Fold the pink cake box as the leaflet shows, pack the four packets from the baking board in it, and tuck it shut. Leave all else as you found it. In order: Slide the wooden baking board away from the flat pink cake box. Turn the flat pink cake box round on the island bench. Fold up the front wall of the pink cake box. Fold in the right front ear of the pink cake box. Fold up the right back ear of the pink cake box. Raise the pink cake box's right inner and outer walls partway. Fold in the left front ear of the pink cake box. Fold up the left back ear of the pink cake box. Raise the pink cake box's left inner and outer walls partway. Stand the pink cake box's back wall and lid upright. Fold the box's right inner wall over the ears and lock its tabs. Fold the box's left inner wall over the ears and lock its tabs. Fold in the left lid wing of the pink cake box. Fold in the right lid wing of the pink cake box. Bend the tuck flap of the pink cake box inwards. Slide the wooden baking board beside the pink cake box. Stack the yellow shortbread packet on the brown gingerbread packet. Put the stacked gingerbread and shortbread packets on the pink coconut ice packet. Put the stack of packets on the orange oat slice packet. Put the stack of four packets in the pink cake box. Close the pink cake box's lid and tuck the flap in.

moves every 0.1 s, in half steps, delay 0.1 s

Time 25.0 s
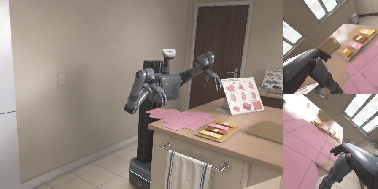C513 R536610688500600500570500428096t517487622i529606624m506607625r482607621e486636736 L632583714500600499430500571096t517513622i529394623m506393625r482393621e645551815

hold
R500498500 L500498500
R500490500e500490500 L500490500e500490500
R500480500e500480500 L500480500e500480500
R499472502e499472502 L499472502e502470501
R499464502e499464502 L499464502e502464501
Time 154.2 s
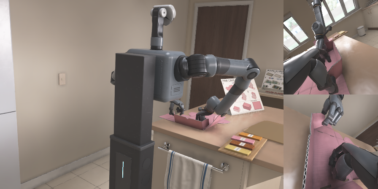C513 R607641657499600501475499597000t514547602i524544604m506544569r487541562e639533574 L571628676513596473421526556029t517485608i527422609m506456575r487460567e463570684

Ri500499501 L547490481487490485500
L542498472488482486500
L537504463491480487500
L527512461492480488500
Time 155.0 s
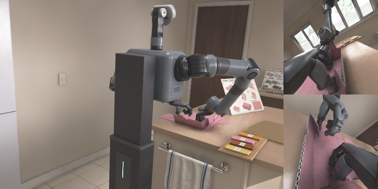C513 R607641657499600501475499597000t514547602i524544604m506544569r487541562e639533574 L582628661535588468418546535029t517485608i527422609m506456575r487460567e461580677

Rt505502501 L506490532502506506500
Rt505501502i500499501 L500482558505506509500
Rt504498504i500502503 L486484563502504506500
Rt504499503 L469494556
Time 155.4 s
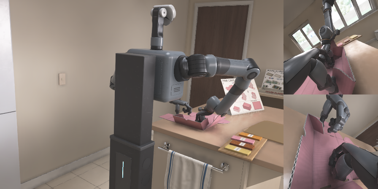C513 R607641657499600501475499597000t514547602i524544604m506544569r487541562e639533574 L580625670531590469418542539030t518486608i527422609m506456575r487460567e462576680

Ri500501502m500500501r500500501 L457504548e469482501
L466492543501502502500
L496460541505504506500t499500500
Rt504500503 L522448553511508509500t499502502i500498502
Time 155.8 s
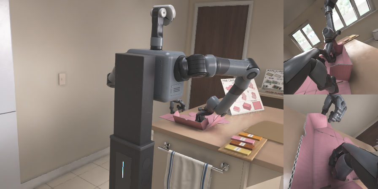C513 R607641657500600501475499597000t514547602i524544604m506544570r487541562e639533574 L573621679529591470418540541030t518486608i527422609m506456575r487460567e458571681

L535464571516514512500
L539488585519518516500
L540504592520518517500
L539524588522516516500
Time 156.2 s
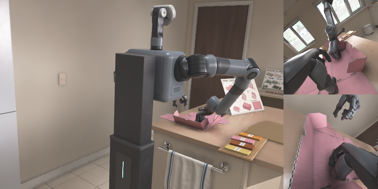C513 R607641657499600501475499597000t514547602i524544604m506544570r487541563e639533575 L579616696517597480420525555033t517488610i527420611m506456575r487460567e473567689

L536546578520514514500
Rm500500499r500500499 L527562561515512511500e573496505
Ri500500502 L520572544511508506500
L514574528507504505500
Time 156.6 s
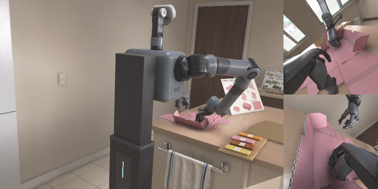C513 R607641657499600501475499597000t514547602i524544604m506544570r487541562e639533575 L583625708508599489424513564033t517488610i527420611m506456575r487460567e486566690

L509570513
Rt504499503i500501502 L507554508
Rm500500501 L505528506503500500500
Rr500500501
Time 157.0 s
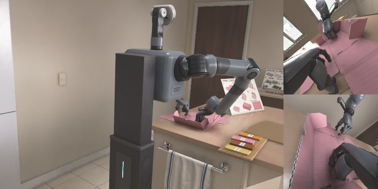C513 R607641657499600501475499597000t514547602i524544604m506544569r487541562e639533575 L584638710507599491425511565033t517488610i527420611m506456575r487460567e494570688

Rt504500503
Ri500500502
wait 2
Rt504499503i500502502 L508508506
L509510508
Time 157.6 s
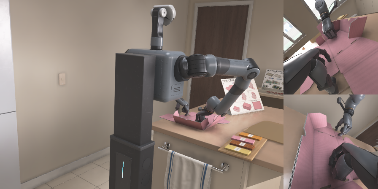C513 R607641657499600501475499597000t514547602i524544604m506544570r487541563e639533575 L584638710507599492425510565033t517488610i527420611m506456575r487460567e494570688

hold
Rt505503501i500498500r500500499
Rt505504500i500497499m500500499 L507504505
Rt505503501i500497500
Ri500498500 L505506503
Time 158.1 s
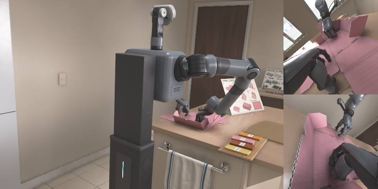C513 R607641657499600501475498597000t514547602i524544604m506544569r487541562e639533574 L585638711507599492425510565033t517488610i527420611m506456575r487460567e495570687

Rt505502502i500498501 L505508493498500501500
Rt505501502i500500501 L503512485
L501516489
Rt504500503i500501502 L502516496t501500501
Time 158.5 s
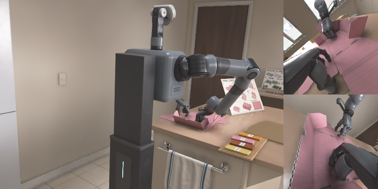C513 R607641657499600501475498597000t514547602i524544604m506544569r487541562e639533574 L585639708507599492425510565032t516487609i527420611m506456575r487460567e494570687

Rt505502502i500498501
Rt505502501 L504512502
R511536491t505501502i500499501 L506512500t502501502
Rt504498504i500502503
Rm500500501r500500501
Rt504498503 Lt502501502
hold
L507512499t502502502
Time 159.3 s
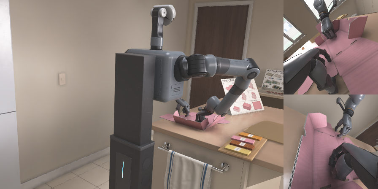C513 R607641657499600501475499597000t514547602i524544604m506543570r487541562e639533574 L585639708506600492425510565032t517487610i527420611m506456575r487460567e494571687

Rt504499503i500501502 L510512496
L512510492t502501502
L512510492
L513510494
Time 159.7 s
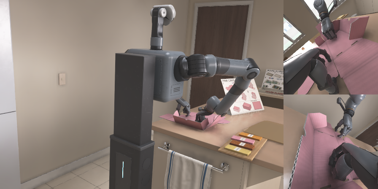C513 R607641657500600501475499597000t514547602i524544604m506544570r487541563e639533574 L586638707506600492425510565034t518489611i527420611m506456575r487460567e494571687

Rt504500503i500500502 L513510494
L512510495t500498501
Rt504499503i500501502 L512510495
Rt504498504i500502503 L512510495t499496500
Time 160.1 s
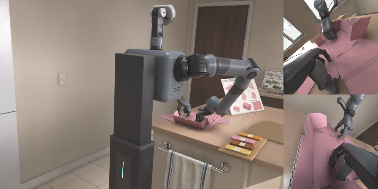C513 R607641657500600501475499597000t514547602i524544604m506544570r487541563e639533574 L587638707506600492425509565036t518491612i527420611m506456575r487460567e495571687

Lt499496499
Rt504498503 Lt499495499
Lt499494498
L508504503498500501500
Rt504499503i500502502 L510502499t499494498
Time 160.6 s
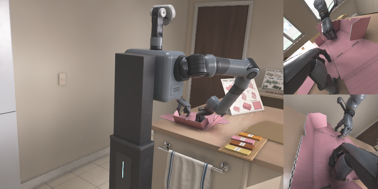C513 R607641657500600501475499597000t514547602i524544604m506544570r487541563e639533574 L586638707505600492424509565034t518489611i527420611m506456575r487460567e494571687

L515496495497500497500
Rt504500503i500501502 L515492493t499495498
Rt505503501i500498500r500500499 L515486493
Rm500500499 L516484491
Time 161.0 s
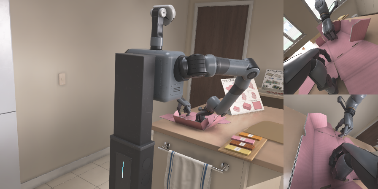C513 R607641657500600501475499597000t514547602i524544604m506544570r487541562e639533574 L586637707506599492424510565034t516489611i527420611m506456575r487460567e494571687

Rt505501502i500500501 L518482493t501494498
L519482491
L519484491t501496499i500502498
Ri500499501 L504494505491502508500i500503500
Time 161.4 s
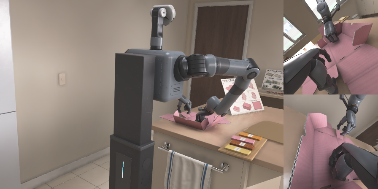C513 R607641657500600501475499597000t514547602i524544604m506544569r487541562e639533574 L587632706506599492424510564033t516488610i527420611m506456575r487460567e493569688

Rt505502502 L487510519485502516500t501494500i500504500m500500498r500500498
Rt505501502 L486530523488500513500t501496499i500504499m500500497r500500497
R508538491i500500501 L493542517t501497499i500504498m500500497r500500497
Rt504500502 L501536504t500502500i500498500m500500502r500500502
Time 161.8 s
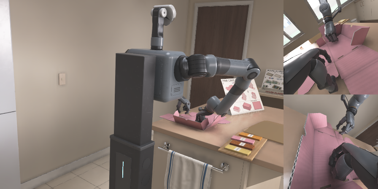C513 R607641657499600501475499597000t514548602i524544604m506544569r487541562e639533574 L585635708499599484424509564026t517483610i527425610m506456572r487460564e498568688

L510520499t500503499i500496500
Rt505502501i500498500 L514510495
Rt505503501i500497500 L516504494
L514500495t500500499
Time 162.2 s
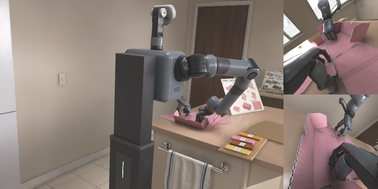C513 R607641657499600501475498597000t514547602i524544604m506544569r487541562e639533574 L586638707499599484424509564030t517486609i527422609m506456575r487460567e500570687

Rt505502502i500498501 L513496497
Rt504499503i500501502 L511490498
Rt504497504i500503503m500500501 L513486497
R508538491r500500501 L516482497497500500500t500498499
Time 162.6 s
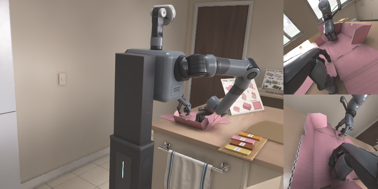C513 R607641657500600501475499597000t514547602i524544604m506544569r487541562e639533574 L586636706499599485424509564031t517487608i527422609m506456575r487460567e499569687

Rt505501502i500500501 L517478496496500498500
L518476493496500495500
L521478490495500494500
Rt505502502i500499501m500500499r500500499 L525480489489498491500
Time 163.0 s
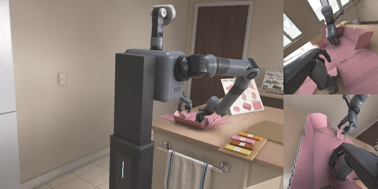C513 R607641657500600501475499597000t514547602i524544604m506543570r487541562e639533574 L588630705502598482424513564030t518485608i527422609m506456575r487460567e498568688

L529480485487498488500e500500500
L534490478491498489500
Rt505501502i500500501 L539502474493500492500
Rt504500503i500501502 L542514472493500495500t498499500
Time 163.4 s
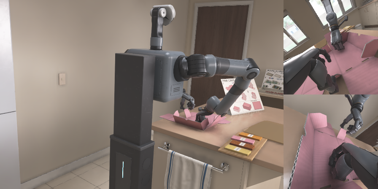C513 R607641657500600501475499597000t514547602i524544604m506544569r487541562e639534574 L593625701509597477424522562029t518485608i527422609m506456575r487460567e498568688

L541514475495498497500
Rt505502502i500499501 L543512473493492492500t499500500
L546512473489486488500
Rt505501502 L544524475488482486500
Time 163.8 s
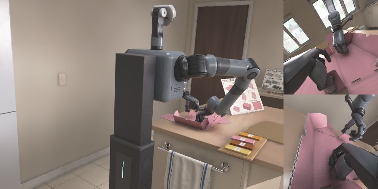C513 R607641657499600501475499597000t514548602i524544604m506543569r487541562e639533574 L602627694515595473423529558029t517485608i527422609m506456575r487460567e502571685

Ri500500501 L538534480490484485500
L528536486492488488500t500501500
Ri500499501 L519530494495494494500
Rt505502501i500498500 L510522499497498497500
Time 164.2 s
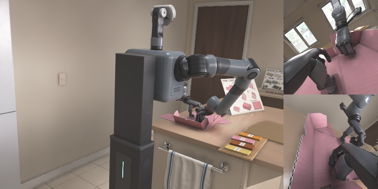C513 R607641657499600501475499597000t514548602i524544604m506543569r487541562e639533574 L608633689526591468421539547029t516485608i527422609m506456575r487460567e503577681

Lt501501500
hold
hold
L493484514504504507500
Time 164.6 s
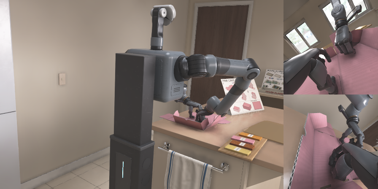C513 R607641657499600501475498597000t514548602i524544604m506543569r487541562e639533574 L609634689527591468421540547030t517485608i527422609m506456575r487460567e503578680

L481466521507510515500e490468528
L471468531510516515500
L464484534512518516500
L462502538510514515500
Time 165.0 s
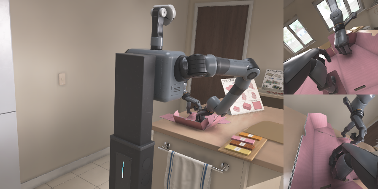C513 R607641657499600501475498597000t514548602i524544604m506543569r487541562e639534574 L602628693517595472423530556030t517486608i527422609m506456575r487460567e502573684

L463508537509510513500
L464484529
L463456519498502501500
L446458517493500498500
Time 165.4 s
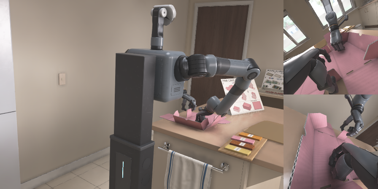C513 R607641657499600501475498597000t514548602i524544604m506543569r487541562e639533574 L592623699509597477425522562030t517486608i527422609m506456575r487460567e495569688

L432474519490498495500e424492510
L421492521492498494500
L416502522492498494500
L416512522489500494500
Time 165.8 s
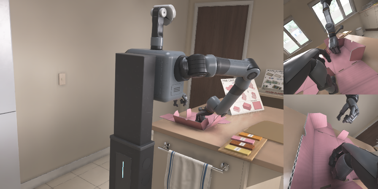C513 R607641657499600501475498597000t514548602i524544604m506543569r487541562e639534574 L577619702513595473425527560030t517486608i527422609m506456575r487460567e482568689

L419520523489500494500
L426534522490498495500
L435548520492498497500
L456562514495500497500
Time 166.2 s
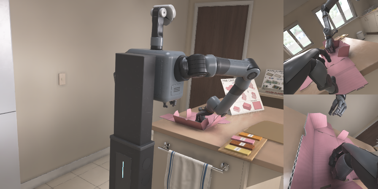C513 R607641657499600502475498597000t514548602i524544604m506543569r487541562e639534574 L557625706519592467426536557030t517486608i527422609m506456575r487460567e467570685

L477564510
Ri500498501 L494542505
L504518505498500501500
Rt505501502i500499501
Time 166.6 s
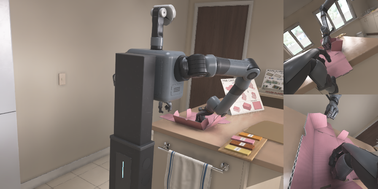C513 R607641657499600501475498597000t514547602i524544604m506543569r487541562e639534574 L553634707520592465426537556030t517486608i527422609m506456575r487460567e468573684

Rt504499503i500501502 L505502503
L505504503
Rt504500503m500500501 L505520506496500495500e513504502
Rt505501502i500500501 L507534508489500491500
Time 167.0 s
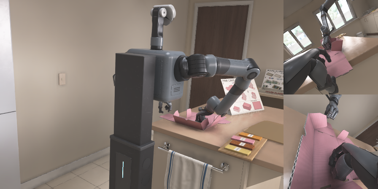C513 R607641657500600501475498597000t514547602i524544604m506543569r487541562e639533574 L553635707521591464427539556030t517486608i527422609m506456575r487460567e469573684

L514534501489500491500
Ri500499501 L520526496493500492500
Rt505502502m500500499 L523516490
L525510486
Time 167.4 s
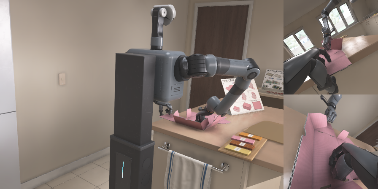C513 R607641657499600501475499597000t514547602i524544604m506543570r487541562e639533574 L556640706526588460430546554030t517486608i527422609m506456575r487460567e473576683

Rt505501502 L525506486
Ri500500501 L522502489
Rt504500502 L516492494504500505500
Ri500499501 L511480498506500510500
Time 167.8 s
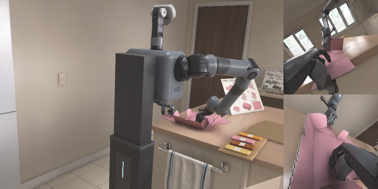C513 R607641657499600501475499597000t514548602i524544604m506543569r487541562e639533574 L560639702525588461429544554030t517486608i527422609m506456575r487460567e473577682

Rt505502501i500498500 L510468499510502515500
L510460496514504517500t500499500
Ri500499501 L515452493516504518500e480464520
L521444490514504517500e487460522
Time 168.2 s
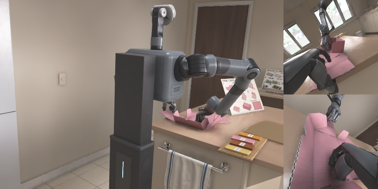C513 R607641657499600501475498597000t514547602i524544604m506543569r487541562e639534574 L561630701514594470426530560030t517485608i527422609m506456575r487460567e469571685

Rt505502502 L528442484512502514500
L534440478506502510500
L542442472502502506500
Rt505501502i500500501 L548444469
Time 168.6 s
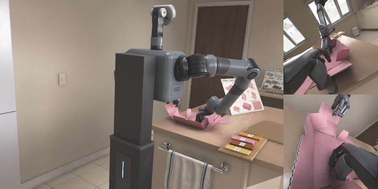C513 R607641657499600501475498597000t514547602i524544604m506543569r487541562e639534574 L565618697506597475425521563030t517485608i527422609m506456575r487460567e469566688

L554452464
L558460460t500500499
Rt505502501i500498500 L560472456
Rt505503501 L563486453499500498500e535502504
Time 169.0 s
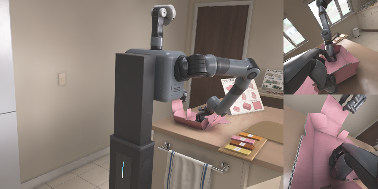C513 R607641657500600501475499597000t514547602i524544604m506543569r487541562e639533574 L578607686506597475425521563029t517485608i527422609m506456575r487460567e475565690

L563500453495498494500e533512498
Rt505502502i500498501 L561508455490496488500e529524491
L552516463487496488500
Rt505501502i500499501 L543518473488498489500
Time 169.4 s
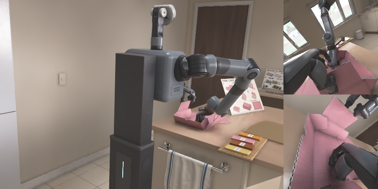C513 R607641657499600501475498597000t514547602i524544604m506543569r487541562e639534574 L589607677512595471425528560029t517485608i527422609m506456575r487460567e480567689

Rt504498504i500502503 L528514486493498492500
Rt504497504i500503503m500500501r500500501
Rt504498504i500502503
Rt504499503i500501502
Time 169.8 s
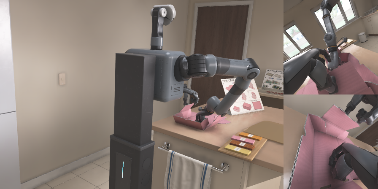C513 R607641657500600501475499597000t514547602i524544604m506543569r487541562e639533574 L593608673517593467426534558029t517485608i527422609m506456575r487460567e483571687

Rt504500503
L502504506500502503500t499501500
L489502518508502509500
L475498532516504518500
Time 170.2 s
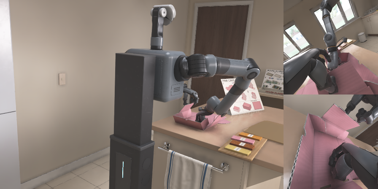C513 R607641657499600501475499597000t514548602i524544604m506543570r487541562e639533574 L591608675514594470426530560030t517485608i527422609m506456575r487460567e482570688

Rt504500502i500500501 L466496540516504521500
L463496543514504519500
Ri500499501r500500499 L458498547510502512500t501500500
Rt505502501i500498500 L454500551
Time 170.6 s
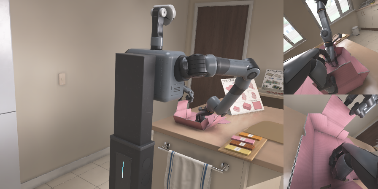C513 R607641657499600501475498597000t514547602i524544604m506543570r487541562e639533574 L581607683501598480424514564030t517486608i527422609m506456575r487460567e479563691

Rm500500499 L450504552
Ri500498501 L457504551e467484502
L493484541501500502500
Rt505501502i500500501 L532460531507500502500
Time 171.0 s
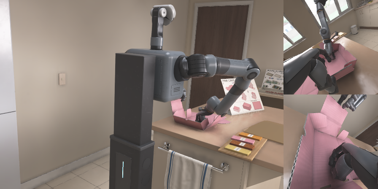C513 R607641657500600501475499597000t514547602i524544604m506543569r487541562e639534574 L572605693502598481424514564030t518486608i527422609m506456575r487460567e473560692

Rt504498504i500502503 L557460530510502502500
Rm500500501 L569470533513502502500
Rt505500502i500500501 L574478536514502501500
L575482538514500501500
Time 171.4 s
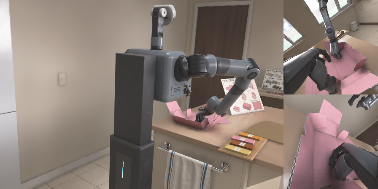C513 R607641657499600501475498597000t514547602i524544604m506543569r487541562e639533574 L583598698500599489425508566030t518486608i527422609m506456575r487460567e482558694

L577488539515500503500
Rt505502502i500499501 L572490538515500503500
Rt505503501m500500499 L548496525
Rt505502502 L520502511504500499500
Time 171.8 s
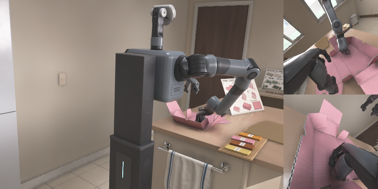C513 R607641657499600501475498597000t514547602i524544604m506543570r487541562e639533574 L597594705499600498425500566030t518486608i527422609m506456575r487460567e499554694

hold
hold
Rt505501502
Rt504500503i500500502
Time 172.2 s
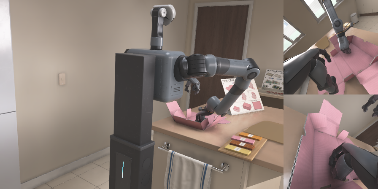C513 R607641657500600501475498597000t514547602i524544604m506543569r487541562e639533574 L598594706500600500425500566030t518486608i527422609m506456575r487460567e501553694

Rt504500502 Lt500500501i500499502m500500501
Lt500504507i500494509m500499511
Rm500500501 Lt499513513i501483514m500485534
Lt499523512i502478511m500463545
